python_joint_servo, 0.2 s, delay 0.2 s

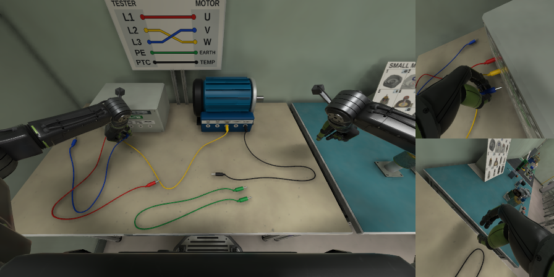R joints 75 72 -80 111 48 -97 111, 456 -438 142, 7 2 -100, 30 -95 0, 21, tips 15 29 124, 24 65 125, 7 65 125, -10 40 66, -22 39 60. L joints 75 53 -91 91 52 -88 146, 538 368 57, 30 -15 -94, 10 -98 19, 7, tips 16 -34 124, 24 -57 125, 6 -56 125, -10 -43 56, -22 -42 51. Torso joints 472. Base. Head 0 52. Camera 100 -1 584, 62 0 -79, 0 -100 0
right.servo_j([1.307, 1.256, -1.401, 1.937, 0.841, -1.697, 1.944])
right.gripper.move(0.021)
right.move_thumb(0.015, 0.029, 0.124)
right.move_index(0.024, 0.065, 0.125)
right.move_middle(0.007, 0.065, 0.125)
right.move_ring(-0.010, 0.040, 0.066)
right.move_little(-0.022, 0.039, 0.060)
left.servo_j([1.309, 0.920, -1.592, 1.589, 0.909, -1.531, 2.550])
left.gripper.move(0.007)
left.move_thumb(0.016, -0.034, 0.124)
left.move_index(0.024, -0.057, 0.125)
left.move_middle(0.006, -0.056, 0.125)
left.move_ring(-0.010, -0.043, 0.056)
left.move_little(-0.022, -0.042, 0.051)
torso.move(0.472)
base.move(0.000, 0.000, 0.000)
head.move(0.001, 0.901)

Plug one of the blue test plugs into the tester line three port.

right.servo_j([1.308, 1.257, -1.401, 1.938, 0.842, -1.698, 1.944])
right.move_index(0.024, 0.065, 0.126)
right.move_middle(0.006, 0.065, 0.126)
right.move_ring(-0.010, 0.041, 0.065)
right.move_little(-0.021, 0.039, 0.060)
left.servo_j([1.341, 0.885, -1.627, 1.526, 0.935, -1.511, 2.540])
left.gripper.move(0.000)
left.move_thumb(0.017, -0.049, 0.119)
left.move_index(0.022, -0.049, 0.122)
left.move_middle(0.005, -0.050, 0.122)
left.move_ring(-0.010, -0.043, 0.055)
left.move_little(-0.021, -0.042, 0.051)
